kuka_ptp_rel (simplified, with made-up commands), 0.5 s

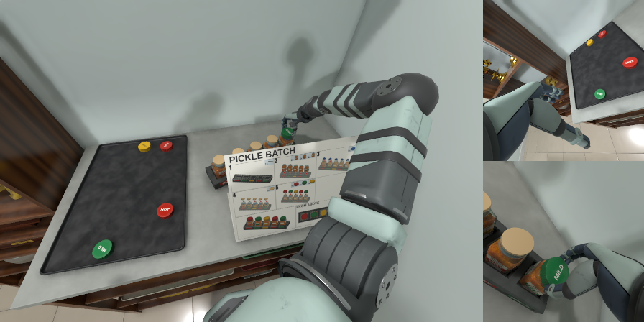R joints 151 58 -19 80 8 -15 -49, 476 -604 119, 0 1 -100, 96 -29 0, 49, tips 13 8 104, 20 70 105, 6 70 105, -9 34 50. L joints 170 54 55 137 73 -17 -11, 379 227 322, 0 0 -100, -100 0 0, 81, tips 13 10 103, 18 -89 104, 3 -89 105, -11 -90 102. Torso joints 709. Base. Head -39 49. Camera 113 -50 640, 51 -41 -75, -63 -78 0

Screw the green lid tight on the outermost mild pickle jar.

R: PTP_REL {A1 -15.42, A2 -10.53, A3 18.03, A4 -1.31, A5 34.88, A6 10.66, A7 51.26}
R: GRIP(34.6)
R: SET_ring({ring_x 0.0, ring_y 1.8, ring_z -3.6})
L: PTP_REL {A1 0.13, A2 -0.07, A3 0.10, A4 0.00, A5 0.05, A6 -0.18, A7 0.07}
